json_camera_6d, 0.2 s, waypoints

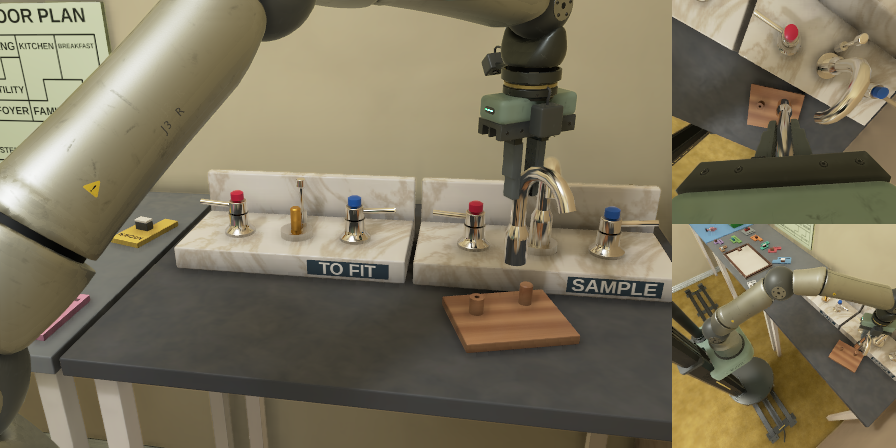R 238 -48 814, 3 92 39, 92 -18 34, 19. Base. Camera 460, -3 -92 -39
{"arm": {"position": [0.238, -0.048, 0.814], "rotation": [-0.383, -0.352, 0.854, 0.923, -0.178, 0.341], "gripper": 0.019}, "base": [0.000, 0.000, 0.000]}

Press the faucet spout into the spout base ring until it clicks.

{"arm": {"position": [0.159, -0.093, 0.845], "rotation": [-0.309, -0.364, 0.879, 0.951, -0.145, 0.274], "gripper": 0.000}, "base": [0.000, 0.000, 0.001]}
